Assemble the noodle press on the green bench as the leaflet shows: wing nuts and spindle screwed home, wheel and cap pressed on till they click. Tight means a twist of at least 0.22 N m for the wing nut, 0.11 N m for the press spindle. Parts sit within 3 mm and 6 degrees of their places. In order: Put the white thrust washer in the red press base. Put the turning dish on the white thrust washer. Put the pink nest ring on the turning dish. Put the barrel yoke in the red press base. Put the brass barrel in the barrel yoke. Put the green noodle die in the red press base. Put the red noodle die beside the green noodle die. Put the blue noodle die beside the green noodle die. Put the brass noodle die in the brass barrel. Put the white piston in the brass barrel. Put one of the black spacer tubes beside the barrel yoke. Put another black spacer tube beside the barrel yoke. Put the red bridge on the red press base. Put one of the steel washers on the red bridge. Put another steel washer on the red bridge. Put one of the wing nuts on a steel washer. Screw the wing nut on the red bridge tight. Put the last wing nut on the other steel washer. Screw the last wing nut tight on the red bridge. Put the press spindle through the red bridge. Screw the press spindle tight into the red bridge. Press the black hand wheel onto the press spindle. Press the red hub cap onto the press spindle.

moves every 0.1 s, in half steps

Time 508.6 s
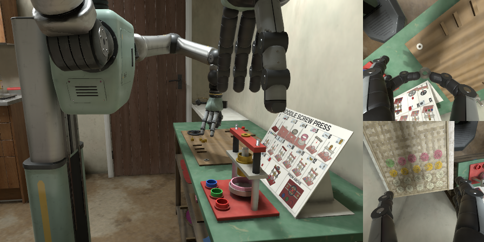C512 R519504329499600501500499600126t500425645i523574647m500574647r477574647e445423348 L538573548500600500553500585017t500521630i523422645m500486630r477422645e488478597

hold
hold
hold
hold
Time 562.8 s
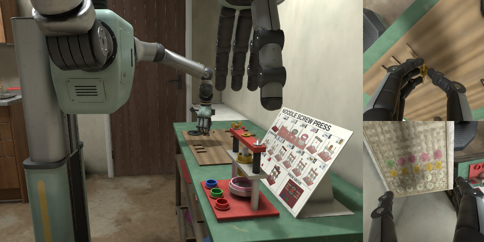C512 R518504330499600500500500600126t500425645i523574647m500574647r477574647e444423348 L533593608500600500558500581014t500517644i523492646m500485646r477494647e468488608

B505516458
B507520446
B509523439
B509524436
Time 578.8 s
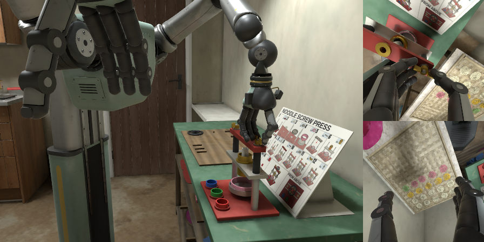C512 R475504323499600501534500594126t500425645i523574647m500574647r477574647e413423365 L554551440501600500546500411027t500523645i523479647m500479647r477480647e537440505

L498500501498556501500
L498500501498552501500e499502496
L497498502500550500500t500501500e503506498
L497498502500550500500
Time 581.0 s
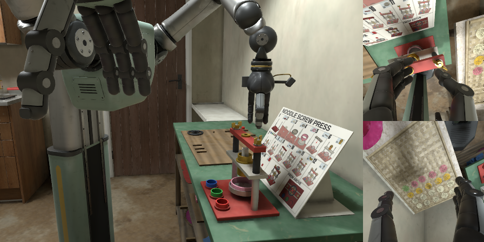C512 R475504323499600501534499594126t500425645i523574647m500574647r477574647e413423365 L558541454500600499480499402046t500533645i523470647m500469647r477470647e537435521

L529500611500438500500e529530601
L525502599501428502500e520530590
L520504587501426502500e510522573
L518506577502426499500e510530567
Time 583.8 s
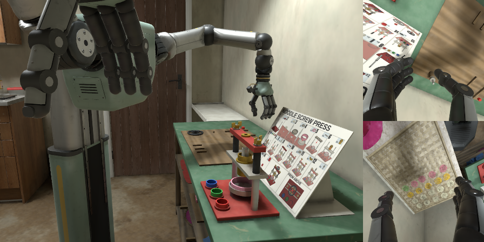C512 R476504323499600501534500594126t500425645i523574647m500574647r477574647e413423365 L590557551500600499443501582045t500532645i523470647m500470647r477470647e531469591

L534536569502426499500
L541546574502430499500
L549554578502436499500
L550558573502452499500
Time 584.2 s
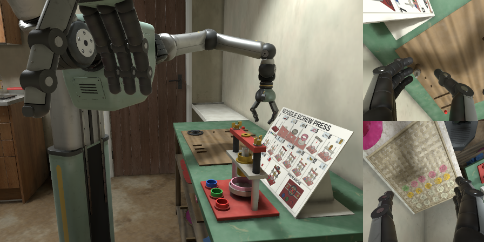C512 R475504323499600501534500594126t500425645i523574647m500574647r477574647e413423365 L599568567500600500409500541045t500532645i523470647m500470647r477470647e533474590

L545556564502472499500
L538548551500488497500
L532538539
L521526524
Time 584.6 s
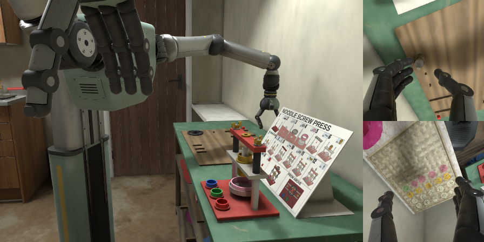C512 R476504323499600501534500594126t500425645i523574647m500574647r477574647e413423365 L609579579500600500404500528045t500532645i523470647m500470647r477470647e539480584

L511516514
L503506508
L500500503500500500500
hold
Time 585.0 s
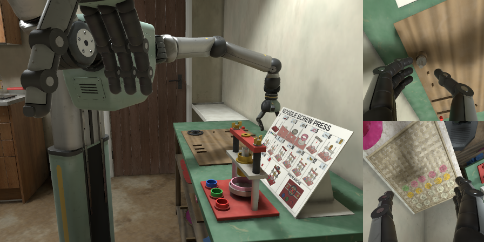C512 R476504323499600501534500594126t500425645i523574647m500574647r477574647e413423365 L610581581500600500404500528045t500532645i523470647m500470647r477470647e540482582

L499498498
hold
hold
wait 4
L496498498
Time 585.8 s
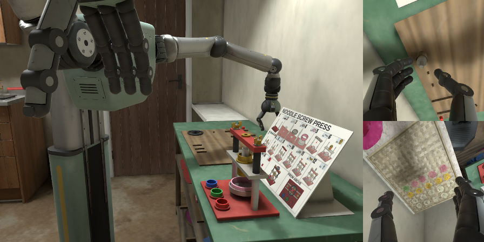C512 R476504323499600501534500594126t500425645i523574647m500574647r477574647e413423365 L611581581500600500404500528045t500532645i523470647m500470647r477470647e541482582

hold
hold
hold
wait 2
L500518500e507524492
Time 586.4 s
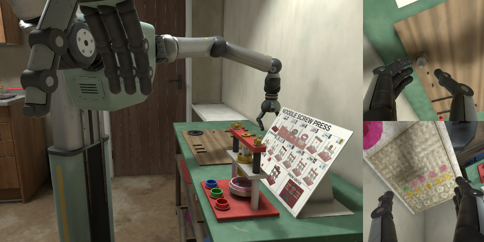C512 R476504323499600501534500594126t500425645i523574647m500574647r477574647e413423365 L610581581500600500404500528045t500532645i523470647m500470647r477470647e541482582

L503540500e512542486
L501550502e515536484
L501546502t500498500i500502500m500502500r500502500
L498534501t500495500i500506500m500505500r500505500
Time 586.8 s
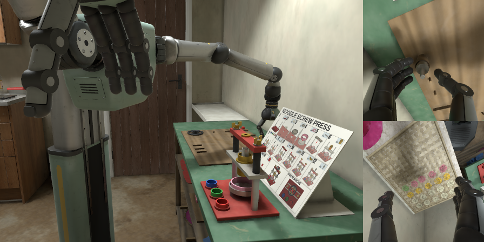C512 R476504323499600501534500594126t500425645i523574647m500574647r477574647e413423365 L611592581499600500404500528043t500531645i523471647m500471647r477471647e543490579

L497518500t500492500i500509500m500508500r500509500
L497506500t500489500i500511500m500510500r500511500
L497500500t500490500i500506500m500505500r500505500
Lt500495500i500505500m500499500r500505500
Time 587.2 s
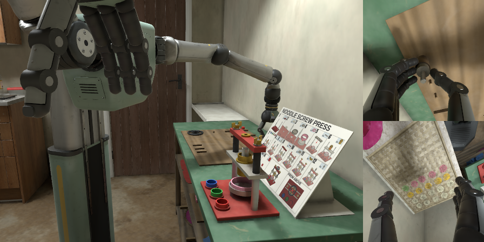C512 R475504323499600501534500594126t500425645i523574647m500574647r477574647e413423365 L611594581500600500404500528027t500522645i523481647m500478647r477480647e543491579

Lt500501500i500505500r500505500
Lt500495498i500503499m500505499r500503499
Lt500489496i500505498m500509498r500505498
Lt500484494i500506497m500511497r500506497
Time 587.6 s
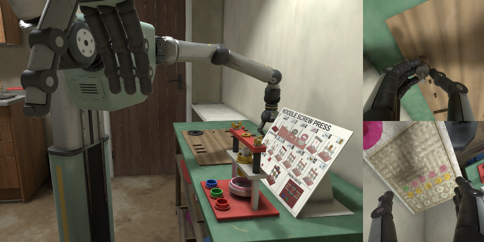C512 R476504323499600501534500594126t500425645i523574647m500574647r477574647e413423365 L611594581500600500404500528025t500520644i523486646m500477647r477485645e543491579

hold
Li500504499m500513497
Lm500515496r500502500
Lt500489496m500516496
Li500501500
L498494501
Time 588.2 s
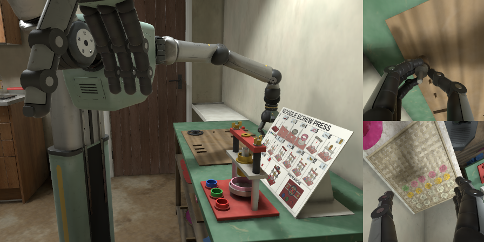C512 R476504323499600501534500594126t500425645i523574647m500574647r477574647e413423365 L611594581500600500404500528025t500517643i523491644m500475647r477490644e543491579

L498474501
L497450500
L495422494i500501500m500518495r500501500
L489402486
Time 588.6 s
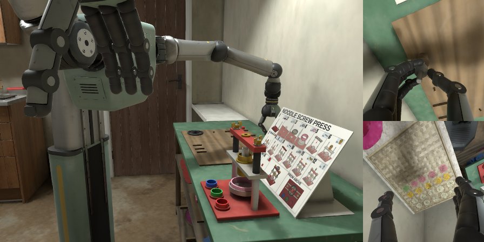C512 R476504324499600501534500594126t500425645i523574647m500574647r477574647e413423365 L611584581500600500404500528024t500517643i523491644m500475648r477490644e541486582

L476400465
L463406440501502502500
L457412422501504502500e479454518
L452422413500506500500e483450510
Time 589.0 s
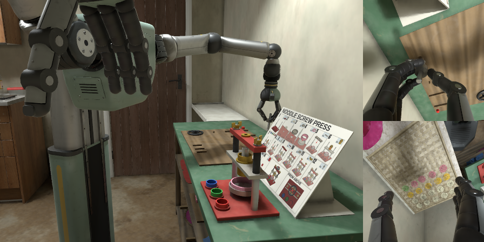C512 R475504324499600501534500594126t500425645i523574647m500574647r477574647e413423365 L606566571500600500404500529024t500517643i523492644m500475648r477491644e535476588

L449434408498508501500e488452501
L446442405500510503500e496456491
L445448401500512503500e501454482
L445454396498514501500e506456475
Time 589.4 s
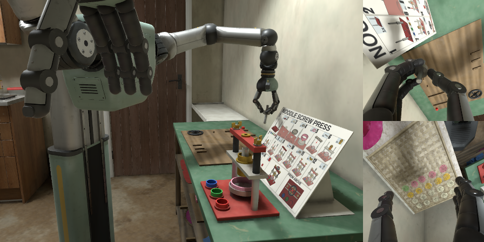C512 R476504323499600501534500594126t500425645i523574647m500574647r477574647e413423365 L593551548501600500407500537024t500517643i523492644m500475648r477491644e533466588

L446460395498514501500e510454467
L445466396500512500500e516458458
L444470392500514500500e518460451
L445474391498514501500e518454444
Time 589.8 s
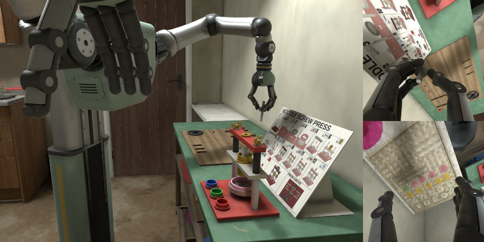C512 R476504323499600501534500594126t500425645i523574647m500574647r477574647e413423365 L581543525501600501411501546024t500517643i523492644m500475648r477491644e535457580

L445478394498512501500e519458438
L445480394498512501500e521468434
L447480392498512501500t500490497m500519494e524476429
L447480392498512501500e522478423
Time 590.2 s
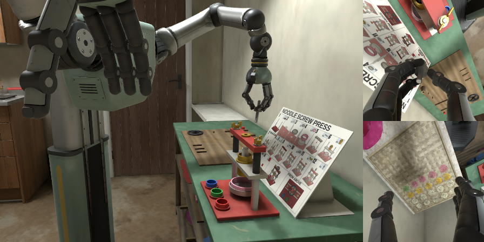C512 R475504323499600501534500594126t500425645i523574647m500574647r477574647e413423365 L571540504501600501416500554024t500517643i523492644m500475648r477491644e539449566

L447484392498508501500e520478417
L445486394498506501500e517482412
L451486402498506501500e512486416
L455488414t500491497e510490423
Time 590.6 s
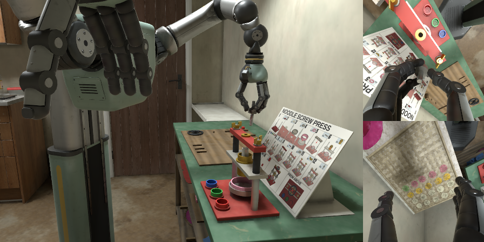C512 R475504323499600501534500594126t500425645i523574647m500574647r477574647e413423365 L558536477500600501420500559024t500517644i523492644m500475648r477491644e543444547

L464490429e506492435
L473494448499500498500t500492497m500518494
L480498467
L487500480i500499500r500499500
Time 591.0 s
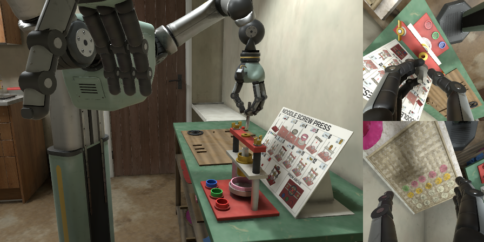C512 R475504323499600501534500594126t500425645i523574647m500574647r477574647e413423365 L552535464500600501420500560025t500518644i523492644m500476648r477491644e544443536

L494500492t500492498m500517495
hold
Lt500491497
hold
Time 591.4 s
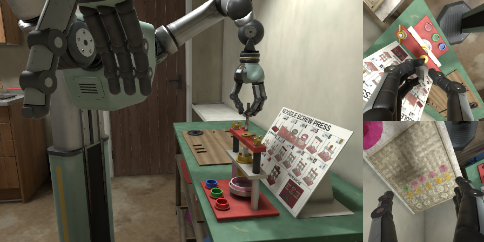C512 R475504323499600501534500594126t500425645i523574647m500574647r477574647e413423365 L551535463500600500420500560025t500519645i523491644m500476647r477490644e544443535

L497498502
hold
hold
L500498503
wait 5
L499498506
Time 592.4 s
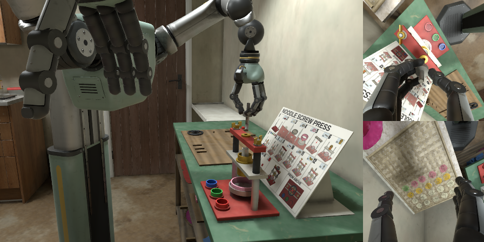C512 R475504323499600501534500594126t500425645i523574647m500574647r477574647e413423365 L551535463500600500420500560025t500519645i523491644m500476647r477490644e544443534

hold
hold
hold
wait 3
L496508505498500497500
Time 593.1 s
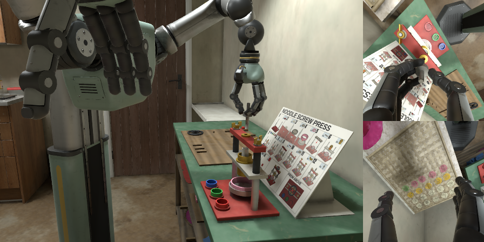C512 R475504323499600501534500594126t500425645i523574647m500574647r477574647e413423365 L551535463500600500420500560025t500519645i523491644m500476647r477490644e544443535

L493518508495500496500
L493520508495500496500
L496516505
L497514502
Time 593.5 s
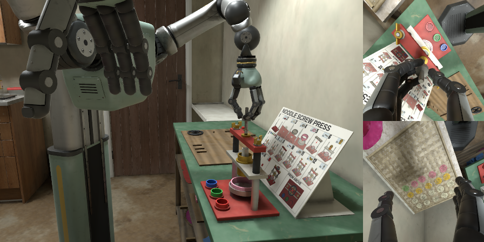C512 R475504323499600501534500594126t500425645i523574647m500574647r477574647e413423365 L551540464503600497420504560025t500519645i523491644m500476647r477490644e545446537

L498512501
hold
L498500504
L498498504
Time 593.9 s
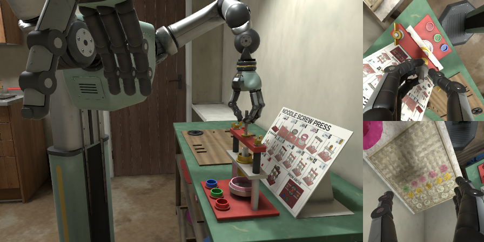C512 R475504323499600501534500594126t500425645i523574647m500574647r477574647e413423365 L551542464503600498420504560025t500519645i523491644m500476647r477490644e546447537

hold
hold
L498506501
L498514501
